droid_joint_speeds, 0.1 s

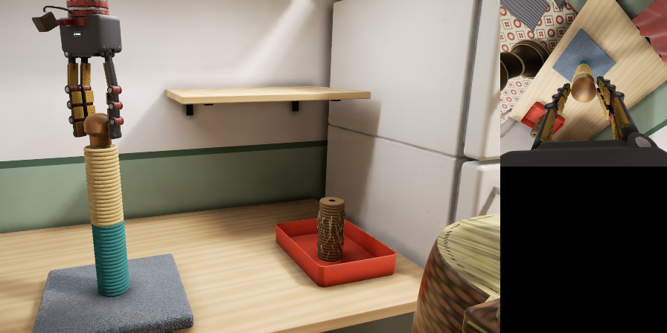R joints -43 30 18 64 0 68 94, 548 487 344, 0 -1 -100, 77 64 0, 58. Torso joints 317. Camera -212 513 445, 90 -36 -24, -38 -93 0

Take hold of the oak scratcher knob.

[0.01, 0.01, -0.01, -0.01, 0.04, 0.02, -2.11, 0.56, 0.000]
